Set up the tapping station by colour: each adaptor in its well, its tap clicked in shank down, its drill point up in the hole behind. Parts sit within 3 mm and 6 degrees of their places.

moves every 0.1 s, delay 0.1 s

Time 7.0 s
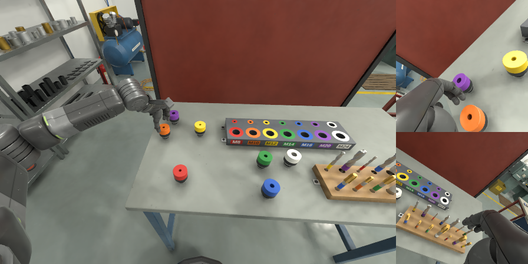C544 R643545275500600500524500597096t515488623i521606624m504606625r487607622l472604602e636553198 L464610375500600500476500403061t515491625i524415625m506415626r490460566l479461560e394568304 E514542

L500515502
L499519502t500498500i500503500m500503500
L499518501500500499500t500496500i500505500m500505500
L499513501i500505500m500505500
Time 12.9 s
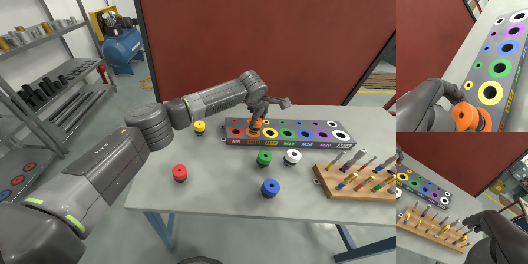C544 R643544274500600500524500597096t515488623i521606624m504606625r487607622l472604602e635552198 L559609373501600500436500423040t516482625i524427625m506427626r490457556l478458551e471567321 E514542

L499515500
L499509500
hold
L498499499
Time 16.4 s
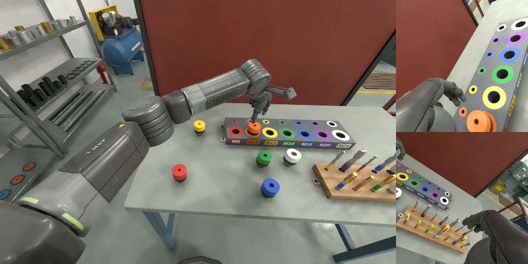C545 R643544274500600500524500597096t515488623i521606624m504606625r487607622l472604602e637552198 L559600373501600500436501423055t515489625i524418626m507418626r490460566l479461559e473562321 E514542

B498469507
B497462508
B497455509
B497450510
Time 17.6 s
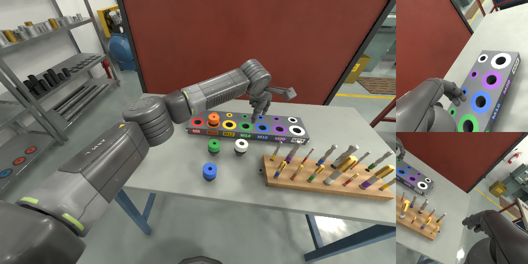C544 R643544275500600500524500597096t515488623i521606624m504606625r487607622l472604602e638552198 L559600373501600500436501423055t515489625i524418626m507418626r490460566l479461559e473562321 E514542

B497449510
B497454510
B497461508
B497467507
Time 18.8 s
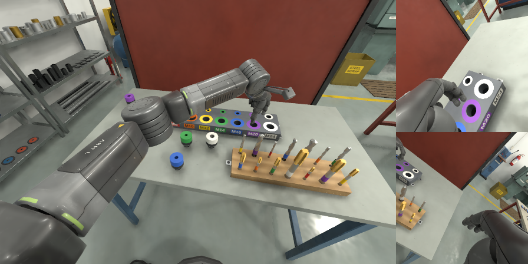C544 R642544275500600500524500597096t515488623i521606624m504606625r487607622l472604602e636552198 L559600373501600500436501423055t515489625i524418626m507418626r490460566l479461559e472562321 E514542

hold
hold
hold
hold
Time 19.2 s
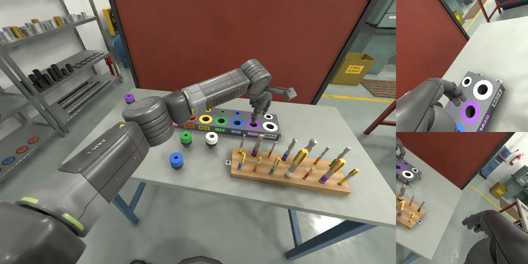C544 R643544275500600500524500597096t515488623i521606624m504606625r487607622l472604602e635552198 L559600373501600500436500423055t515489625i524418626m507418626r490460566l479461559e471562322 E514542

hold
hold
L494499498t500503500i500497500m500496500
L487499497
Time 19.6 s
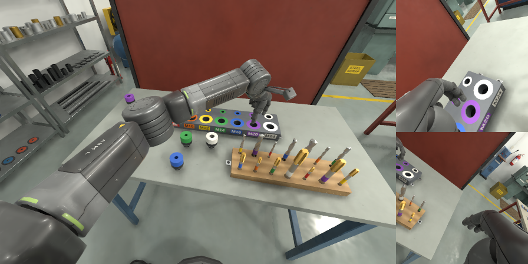C544 R643544275500600500524500597096t515488623i521606624m504606625r487607622l472604602e635552198 L558600373501600500436501423056t515489625i524417626m507418626r490460566l479461559e471562322 E514542

L474500496
L463501495
L451502493
L444502491
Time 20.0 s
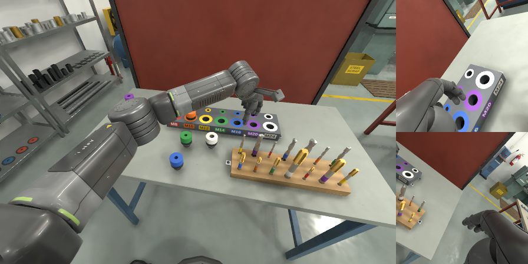C544 R642544275500600500524500597096t515488623i521606624m504606625r487607622l472604602e635552198 L546601372501600500436501423061t515491625i524415626m507415626r490460566l479461559e457565324 E514542

L441503490e442506501
L440503490500499500500
L440503491
L440503491
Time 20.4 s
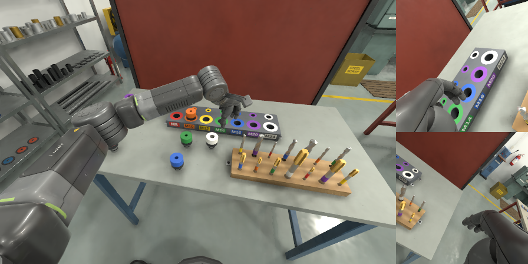C544 R643544275500600500524500597096t515488623i521606624m504606625r487607622l472604602e635552198 L524603368501600501437501423061t515491625i524415626m507415626r490460566l479461559e434568323 E514542

L441502491499500501500
L441503490
L443502491e450498481
L445504492e452497478
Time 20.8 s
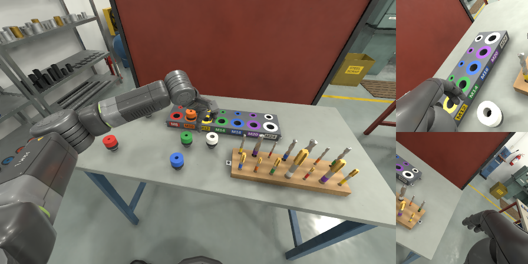C544 R643544275500600500524500597096t515488623i521606624m504606625r487607622l472604602e635552198 L503604365500600500437501422061t515491625i524415626m507415626r490460566l479461559e414569317 E514542

L454507493e461498480
L466510494
L481513497
L491512499
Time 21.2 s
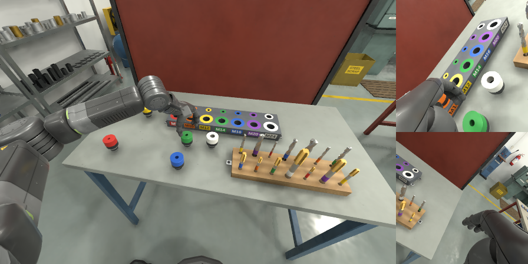C544 R643544274500600500524500597096t515488623i521606624m504606625r487607622l472604602e636552199 L489607362500600500437500423061t515491625i524415626m507415626r490460566l479461559e402569310 E514542

L497509500
hold
hold
hold
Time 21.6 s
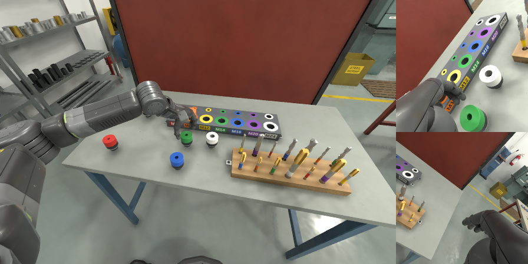C544 R643544274500600500524500597096t515488623i521606624m504606625r487607622l472604602e636552198 L488609362500600500437500423061t515491625i524415626m507415626r490460566l479461559e401570310 E514542

hold
hold
L500499501
L500500502500499500500
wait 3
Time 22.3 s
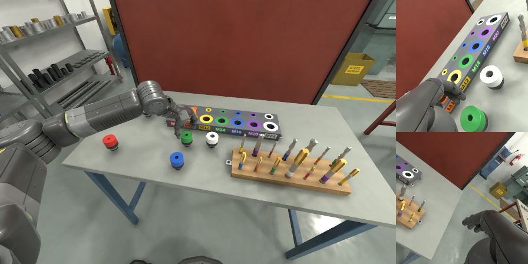C544 R643544274500600500524500597096t515488623i521606624m504606625r487607622l472604602e636552198 L488609363500600500437500422061t515491625i524415626m507415626r490460566l479461559e402570310 E514542

L499503500
L499507501
L499515501500501500500
L499518501t500498500i500503500m500503500
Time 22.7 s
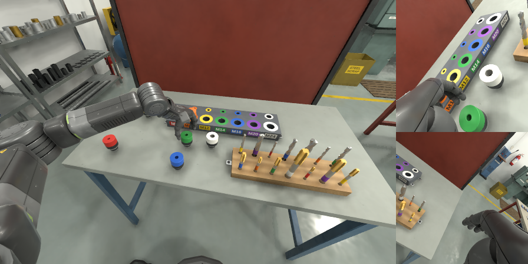C544 R643544274500600500524500597096t515488623i521606624m504606625r487607622l472604602e636552198 L488612363500600500437500422061t515491625i524415626m507415626r490460566l479461559e402571310 E514542

L499518500t500496500i500505500m500505500
L499512500t500496500m500505500
L499507500t500496500i500505500m500506500
Lt500496500i500505500m500506500
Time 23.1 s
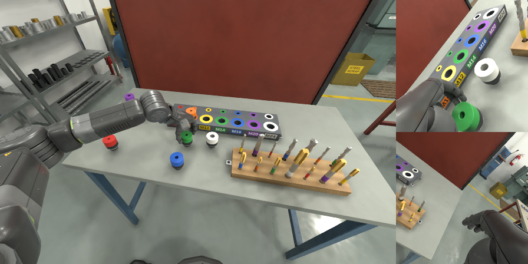C544 R643544274500600500524500597096t515488623i521606624m504606625r487607622l472604602e636552198 L488618363500600500437500423052t515487625i524420626m507420626r490460566l479461559e402573309 E514542

Lt500496500i500505500m500506500
Lt500496500i500506500m500506500
Lt500496500i500506500m500501500
Lt500499500i499501500m500502499
Lt501488498i499505499m499507498r500500499l500500499
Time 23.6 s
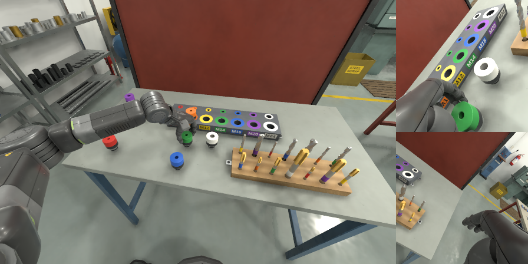C545 R643544274500600500524500597096t515488623i521606624m504606625r487607622l472604602e635552198 L488618363500600500437500423044t515484625i524426626m507425626r490460566l479461559e402573309 E514542

Lt502477495i498510498m499512496r500500497l501500497
Lt502471492i498515496m499515495
Lm500514495r500500497l501499497
L499498500t502471492i499516496m500516495r500500497l501500498
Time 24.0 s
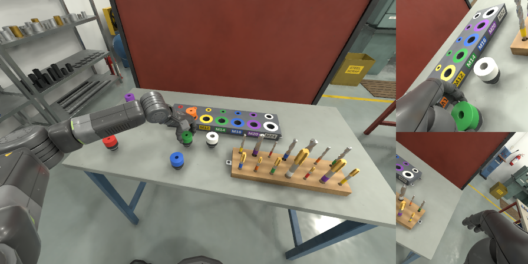C544 R643544274500600500524500597096t515488623i521606624m504606625r487607622l472604602e636552198 L488618363500600500437500423040t515482624i523426625m506427625r490460563l479461556e402573309 E514542

L499493500l500500498
L500488500r500500497l500500498
L505480504500499499500
L511475508500497499500r500499497l500499498
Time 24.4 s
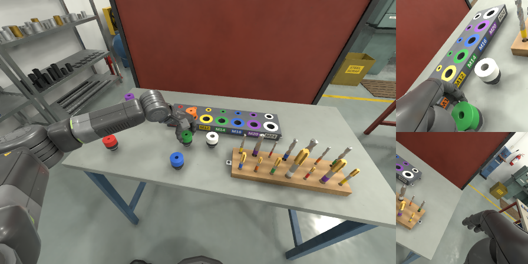C545 R643544274500600500524500597096t515488623i521606624m504606625r487607622l472604602e636552198 L489615363500600500437500422040t515482624i524427625m506427625r490460559l479460554e403572310 E514542

L522474516500495500500
L532479523501493500500
L541483529501491500500r500499499l500499499e548493525
L544484532500490500500e555491524
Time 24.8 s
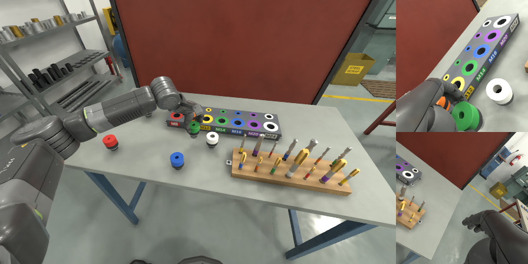C545 R643544274500600500524500597096t515488623i521606624m504606625r487607622l472604602e636552198 L500608371500600500444500417040t515482624i524427625m506427625r490459557l478459552e415570317 E514542

L546482534500489500500e559488521
L545483532501489500500t501470492r499499499l500499499e558488516
L542484530501490500500e558487512
L538486527501491500500e555487508
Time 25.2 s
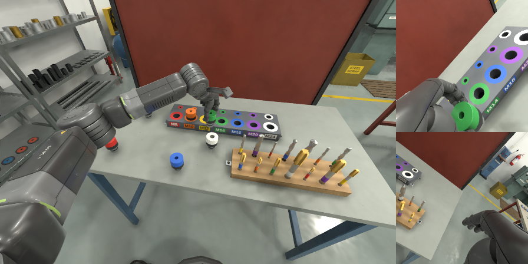C545 R643544274500600500524500597096t515488623i521606624m504606625r487607622l472604602e635552198 L517603384500600499456499410040t515482624i524427625m506427626r490458556l478458551e437566324 E514542

L529491522501493500500e546490504
L521499515501495500500e534495501
L511506509501497499500e520501499
L504508504e509503499
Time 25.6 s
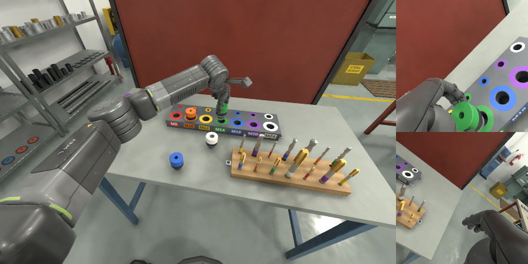C545 R643544274500600500524500597096t515488623i521606624m504606625r487607622l472604602e635552198 L527603391500600500463500407040t514482624i524427625m506427626r490458556l478458551e451564325 E514542

hold
L498501499
hold
hold
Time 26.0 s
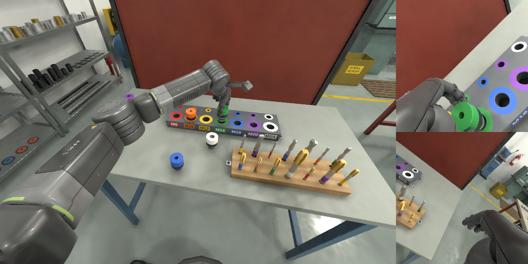C545 R643544274500600500524500597096t515488623i521606624m504606625r487607622l472604602e635552198 L527605391500600500463500407040t514482624i524427625m506427626r490458556l478458551e452565324 E514542

hold
hold
L498496498
hold
hold
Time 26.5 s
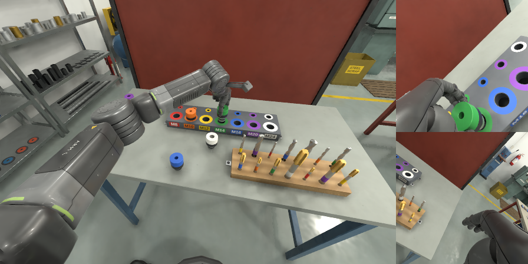C545 R643545274500600500524500597096t515488623i521606624m504606625r487607622l472604602e635552198 L527605391500600500463500407040t514482624i524427625m506427626r490458556l478458551e451565324 E514542

hold
L499498501500500501500
L500501502
L500504502499500501500
L500507500
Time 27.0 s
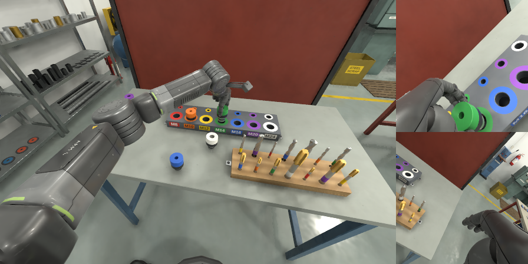C544 R643545274500600500524500597096t515488623i521606624m504606625r487607622l472604602e635552198 L527606392499600500463500407040t514482624i524427625m506427626r490458556l478458551e453565324 E514542

L499511499
L499515498501500500500
L498515499
L498512499
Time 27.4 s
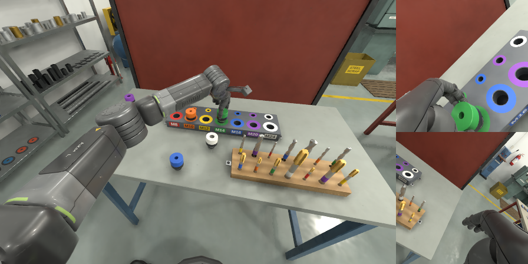C544 R643545274500600500524500597096t515488623i521606624m504606625r487607622l472604602e635552198 L527612392499600500463499407040t514482624i524427625m506427626r490458556l478458551e453569324 E514542

L499505499
hold
L499497499
hold
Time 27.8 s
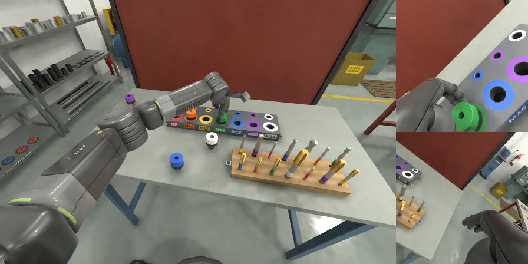C544 R643544274500600500524500597096t515488623i521606624m504606625r487607622l472604602e635552198 L527615392499600500463500407040t514482624i524427625m506427626r490458556l478458551e453570324 E514542

Lt503470492m500515495r500499500
L499498499t501485497i499508499m500508498
Lt499500500i500501500m499500500r500501500
Lt500501500i500499500m500499500r500501500
Lt500501500i500498500m500498500
L498495499t500501500i500498500m500498500
L498490499t500502500i500497500m500498500
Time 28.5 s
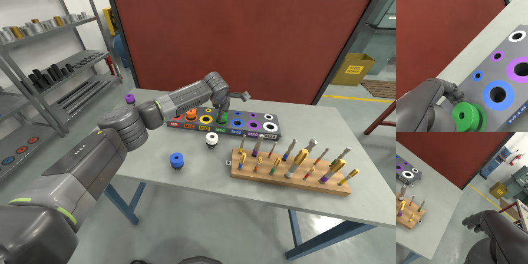C544 R643545275500600500524500597096t515488623i521606624m504606625r487607622l472604602e635552198 L527614392499600500463500407046t514485625i524424625m506424626r490458556l478458551e453570324 E514542

L496481499500499500500t500505500i500494500m500494500r500501502l500501501
L493471498500498500500t501508500i500491500m500491500r500501506l501503503
L483469495500495500500t501506500l501503504
L471475491500492500500t501503500i499496500l501501505e473489503
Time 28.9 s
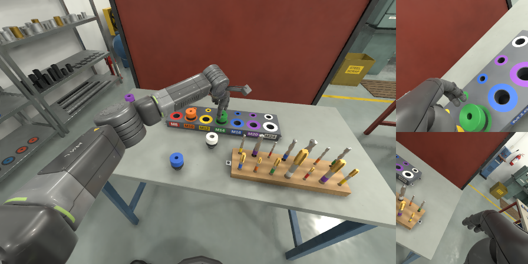C544 R643545275500600500524500597096t515488623i521606624m504606625r487607622l472604602e635552198 L525605391499600500465500406061t515492625i524416626m506416626r490460561l478461554e451566325 E514542

L457487487499488500500r500500502e461495501
L448494485499485500500r500500502l500500502e454499497
L442499483500483500500t500499500r500500502l500500502
L439500482500482500500r500500502
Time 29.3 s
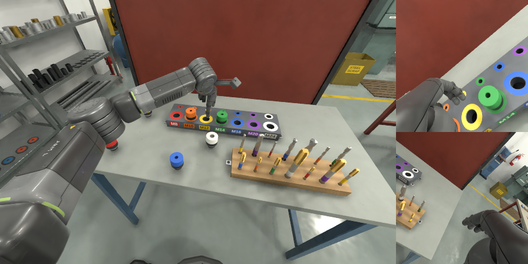C544 R643544275500600500524500597096t515488623i521606624m504606625r487607622l472604602e635552198 L507602386499600500483500401062t515492625i523415626m506415626r490459564l478461557e434565324 E514542

L439501482500482500500r500500502l500500502
L439500482499482500500
L439501482499482500500e456500484
L439500482499482500500e458498482
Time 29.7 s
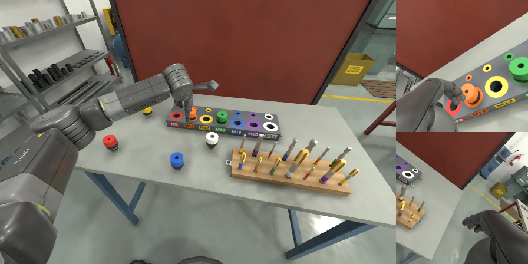C544 R643544274500600500524500597096t515488623i521606624m504606625r487607622l472604602e635552198 L484602379500600500507500400062t515492625i523415626m506415626r490459566l478461559e416566318 E514542

L439501482500482501500l501500500e460499480
L439501482500482501500e461498478
L438501483500482500500e462496476
L439501483499482500500
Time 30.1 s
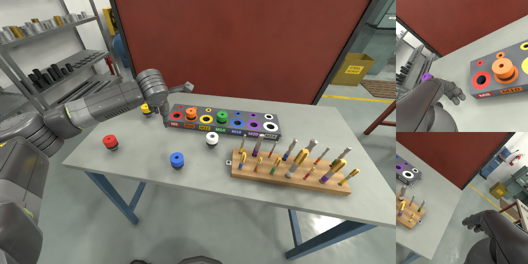C544 R643544274500600500524500597096t515488623i521606624m504606625r487607622l472604602e636552198 L461603373500600500530500405062t515492625i523415626m506415626r490459566l479461559e400565310 E514542

L440500483499482500500
L440501482499482500500
L439501482500482500500
L440500483500483500500
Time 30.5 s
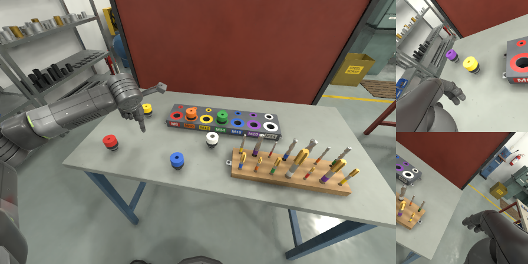C544 R643544274500600500524500597096t515488623i521606624m504606625r487607622l472604602e636552198 L439603366500600500552500415062t515492625i523415626m506415626r490459566l479461559e387564299 E514542

L442500483500483500500
L445500484500484500500
L454503487499486500500
L464507490499489501500
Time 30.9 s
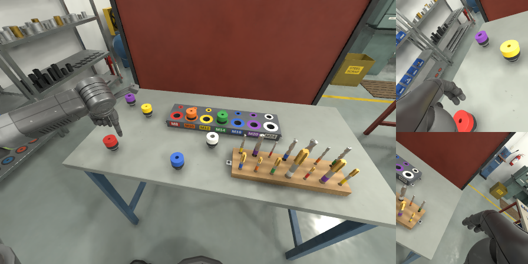C544 R643544274500600500524500597096t515488623i521606624m504606625r487607622l472604602e636552199 L418604360501600500569500427062t515492625i523415626m506415626r490459566l479461559e378561287 E514542

L477511494499493501500
L489513497500497500500
L496511500500499500500
hold
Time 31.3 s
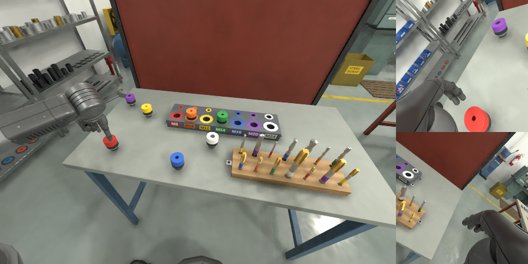C544 R643544274500600500524500597096t515488623i521606624m504606625r487607622l472604602e636552199 L412608358500600500573499432062t515492625i523415626m506415626r490459566l479461559e376561283 E514542

hold
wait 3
L501500501
L502501502
L501501502
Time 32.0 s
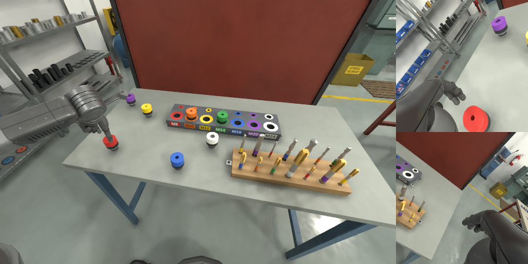C544 R643544274500600500524500597096t515488623i521606624m504606625r487607622l472604602e636552199 L412609358500600500573500432062t515492625i523415626m506415626r490459566l479461559e376561284 E514542

hold
hold
L499504500
L499509500
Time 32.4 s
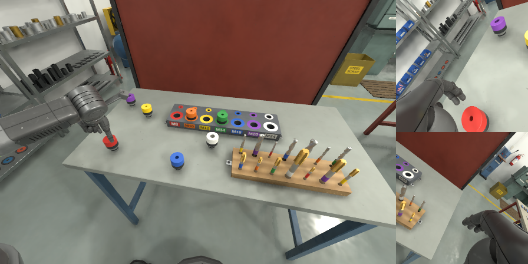C544 R643544274500600500524500597096t515488623i521606624m504606625r487607622l472604602e636552199 L412609359500600500573500432062t515492625i523415626m506415626r490459566l479461559e376561284 E514542

L500516501501500500500
L500520501t500498500i500502500m500503500
L500519500t500496500i500504500m500505500
L499514500t500496500i500504500m500506500
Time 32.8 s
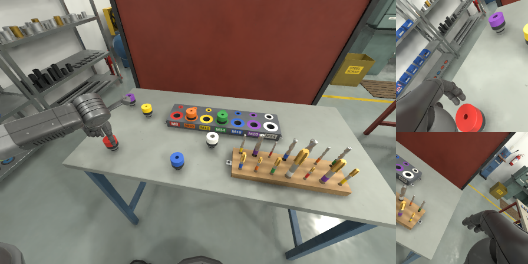C544 R643544274500600500524500597096t515488623i521606624m504606625r487607622l472604602e636552199 L412616359500600500573500432058t515490625i523417626m506418626r490459566l479461559e376563284 E514542

L500508500t500496500i500505500m500506500
Lt500496500i500505500m500506499
Lt500496500i500505500m500506499
Lt500496500i500505500m500506500
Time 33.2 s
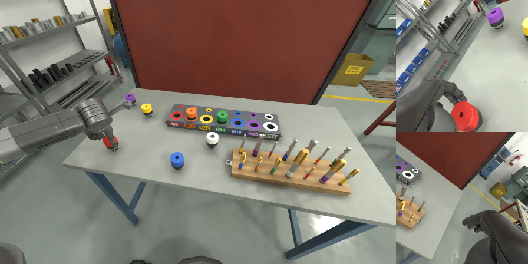C544 R643544274500600500524500597096t515488623i521606624m504606625r487607622l472604602e636552199 L412618359500600501573500432047t515485625i523423626m506424625r490459566l479461559e377563284 E514542

Lt500496500i500505500m501500500
Lt499496500i500501500m500499500
Lt500494499i500503499m500504498
Lt501483496i499508498m500510497r500500498l500500498
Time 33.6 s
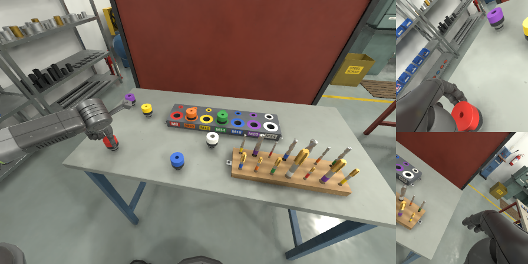C544 R643544274500600500524500597096t515488623i521606624m504606625r487607622l472604602e636552199 L412618359500600501573500432043t515483625i524424626m506425625r490459566l479461559e377563284 E514542

Lt502474493i499514497m500515496r500500497
L500496501t502472493i499515497l501500497
L500490501t502472493i498515497m499515496r500500497e499494500
L503484503500501500500r500500497l501499498
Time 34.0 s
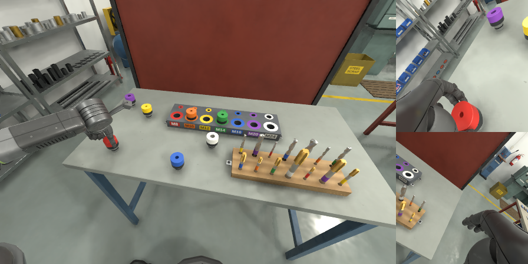C544 R643544274500600500524500597096t515488623i521606624m504606625r487607622l472604602e636552198 L413618358500600500573500432040t515482624i524426625m506427625r490460562l479461556e377563284 E514542

L508477507500503500500t502471492l500500498
L519476513500505500500r500500497l500500498
L530480522500508500500
L541486528500511500500r500499497l500499498
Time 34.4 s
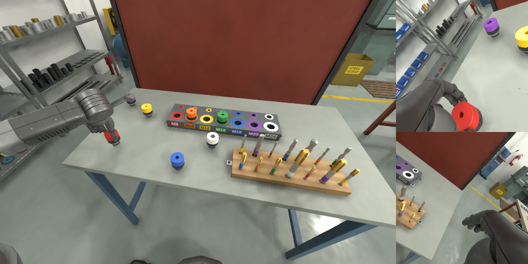C544 R643544274500600500524500597096t515488623i521606624m504606625r487607622l472604602e636552199 L418610363500600500569500428040t515482624i523426625m506427626r490460559l479460554e380562289 E514542

L548488533500513500500
L551487535501514500500
L551487536501514499500r500499499l500499499
L551487535500514499500e537501534
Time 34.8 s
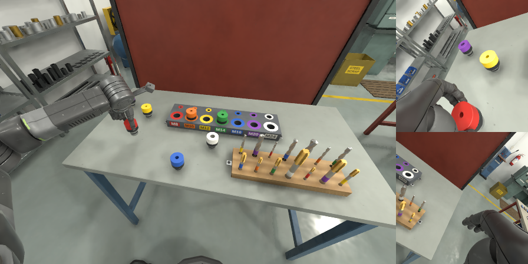C545 R643544274500600500524500597096t515488623i521606624m504606625r487607622l472604602e636552198 L437607376500600500555500417040t516482624i523426625m506427626r490459557l478459552e392566302 E514542

L550487535500514500500e538499531
L551487535501514500500r499499499l500499499e540496530
L550487535501514500500e542496527
L549487534501514499500e543495525
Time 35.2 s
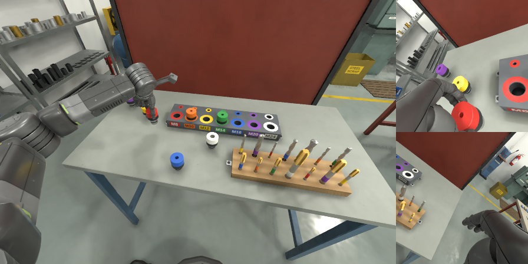C545 R643544274500600500524500597096t515488623i521606624m504606625r487607622l472604602e636552198 L456603390500600500539500408040t516482624i523426625m506427626r490458556l478458551e407565314 E514542

L546487531501513499500e542494521
L539492526501511500500e538495517
L530496520501509500500e530497512
L518503513501506500500e520501507
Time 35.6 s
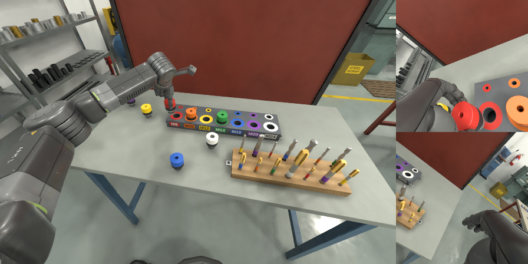C545 R643544274500600500524500597096t515488623i521606624m504606625r487607622l472604602e635552198 L472601400500600500524500403040t516482624i523426625m506427626r489457556l478458551e422563321 E514542

L508508506e509504502
L502508501e503504500
L499504499e500502500
L499499499500500499500
